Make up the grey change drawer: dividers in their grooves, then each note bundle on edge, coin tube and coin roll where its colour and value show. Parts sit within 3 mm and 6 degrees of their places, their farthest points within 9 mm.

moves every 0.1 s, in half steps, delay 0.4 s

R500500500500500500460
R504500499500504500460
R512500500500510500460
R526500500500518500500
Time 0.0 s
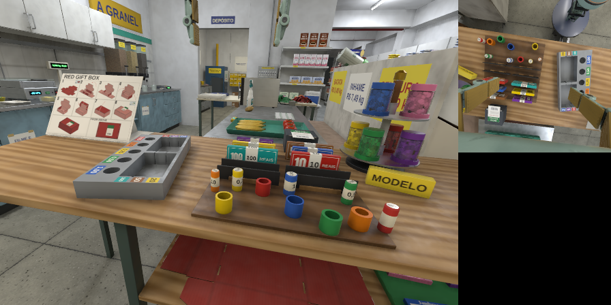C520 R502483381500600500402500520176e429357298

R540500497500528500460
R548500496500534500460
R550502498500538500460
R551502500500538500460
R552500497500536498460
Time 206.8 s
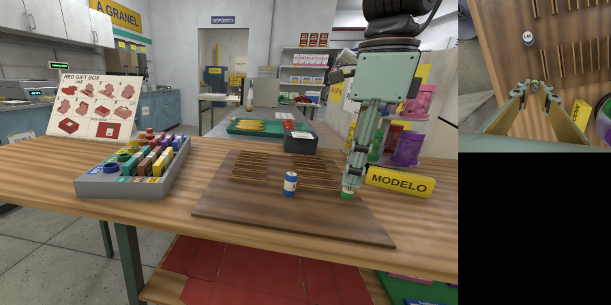C520 R569546352500600500550500586022e484397301

R389480525
R387494525
R387500525
R387500525
R385500526501500504500
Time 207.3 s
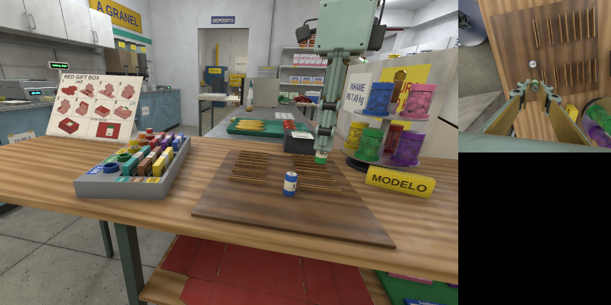C520 R550528357502600500550499586022e467379299

R387500525
R387500525
R387500525
R387500525
R387500525
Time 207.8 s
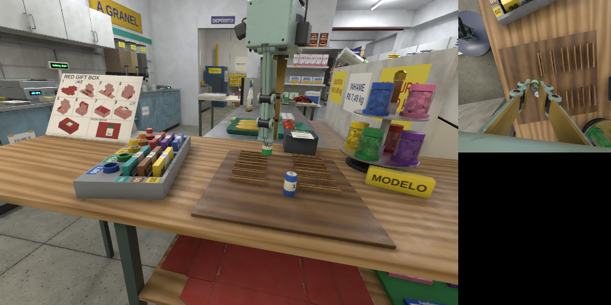C520 R520527364502600500550499586022e450369302

R385500526
R385500526
R387500525
R387500525
R385500526
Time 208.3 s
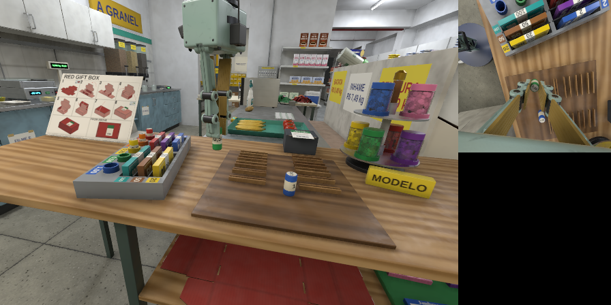C520 R491527370502600500550499586022e433362304

R385502528
R387502527
R389500525
R397504524
R408512522
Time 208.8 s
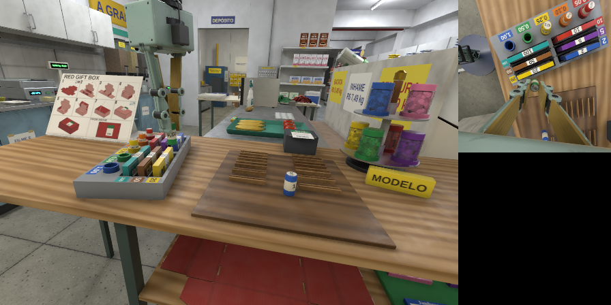C520 R464527376502600500550499586022e417357307

R432530516
R455544510
R479546506
R492536501
R498520500
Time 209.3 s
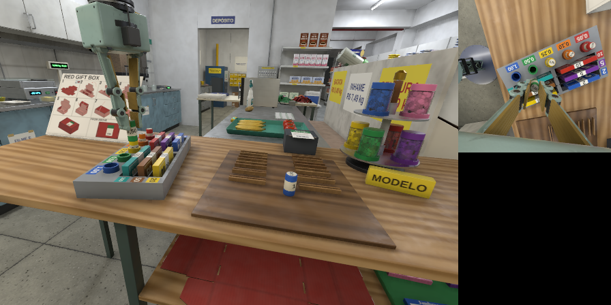C520 R434528384502600500550499586022e404356310

hold
hold
hold
R500502500
R502504500
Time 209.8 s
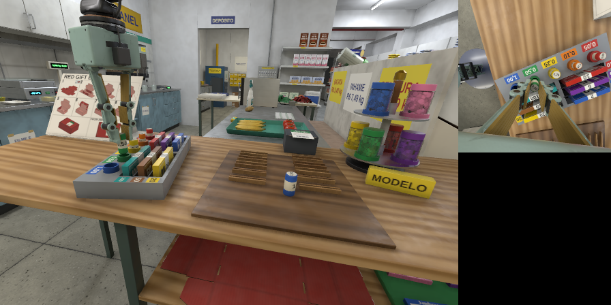C520 R428538385500600500550500586022e404359317

R502508500
R500512500
R500518500
R500522500
R500526500
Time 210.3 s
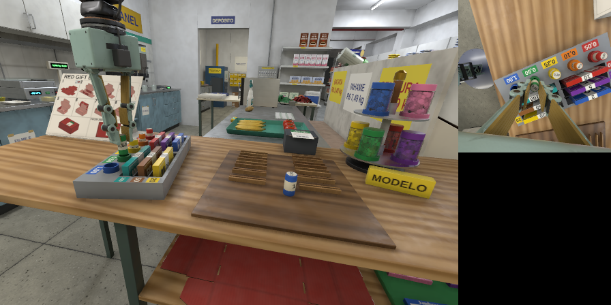C520 R428539385500600500550500586022e404360317

R500526500
R500522500
R500516500
hold
hold
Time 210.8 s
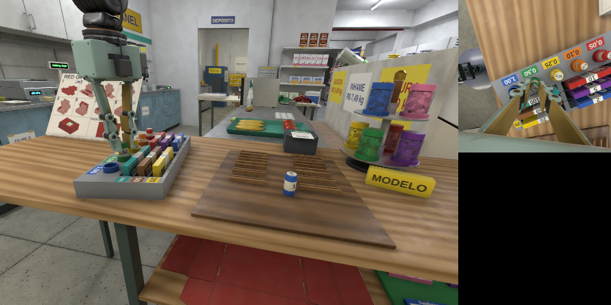C520 R428544385500600500550500586022e405362321

R500502500500500500513
R500500500
hold
hold
hold
hold
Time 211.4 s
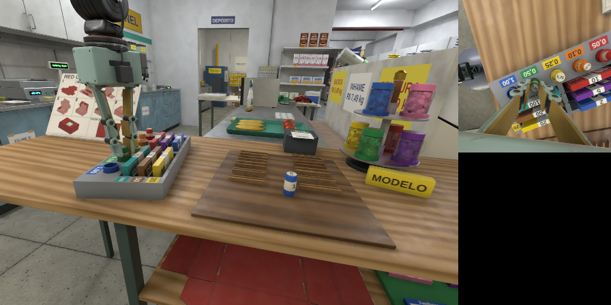C520 R428547385500600500550500586022e406364323

hold
R500486500500500500508
R504470497
R517448495
R537436492
R565442487
R586458481
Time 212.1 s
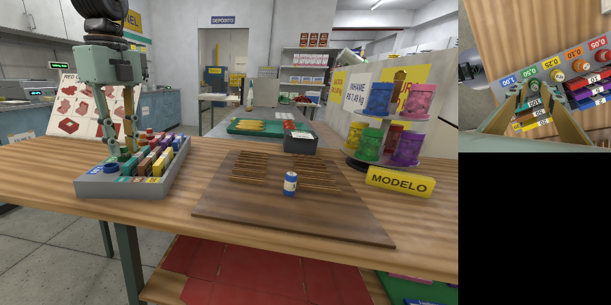C520 R428545385500600500550500586036e406363323

R602480479
R606492478
R608500478
R609502475
R609502475
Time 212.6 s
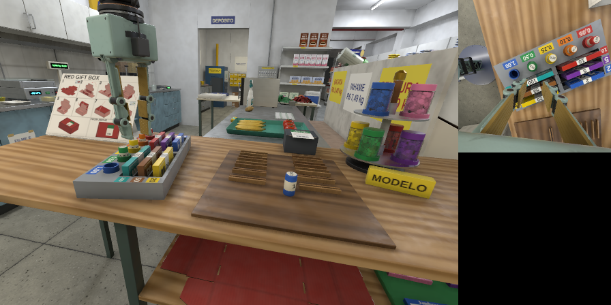C520 R443532381500600501550500586044e409358312

R608500478
R608500478
R608502478
R610502477
R607502476
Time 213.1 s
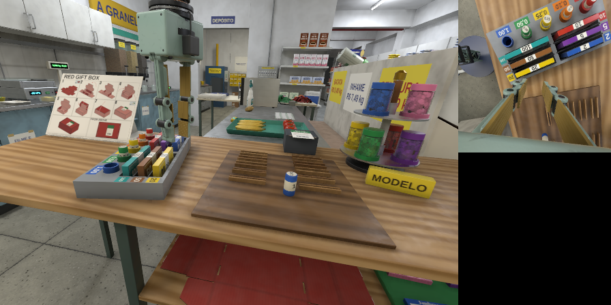C520 R468531376498600501550500586044e424360309

R607502476
R608502478
R610500477
R610504477
R606510478
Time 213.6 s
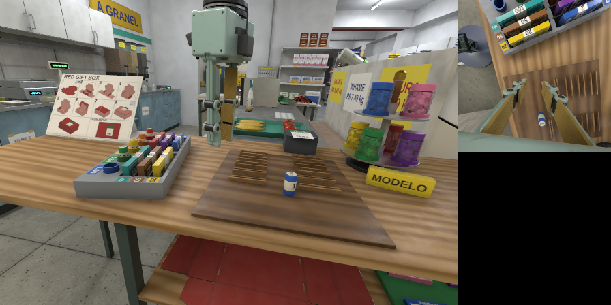C520 R498531369498600500550500586044e439366306

R600522479
R584540482
R567552487
R541550493
R521536494
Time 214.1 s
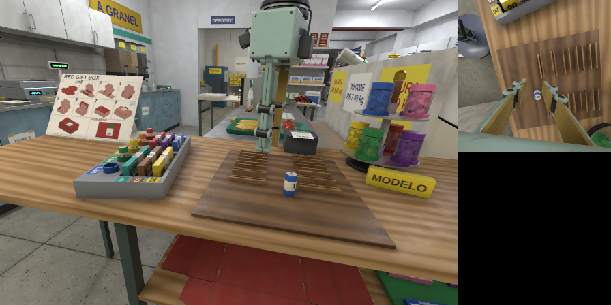C520 R526532363498600500550500586044e455373304

R508518499
hold
hold
hold
R500510500
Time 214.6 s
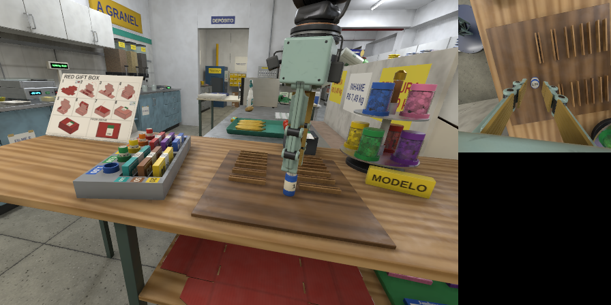C520 R539543360499600500550500586044e467383305

R500522500
R500534500
R500538500
R500532500
R500520500
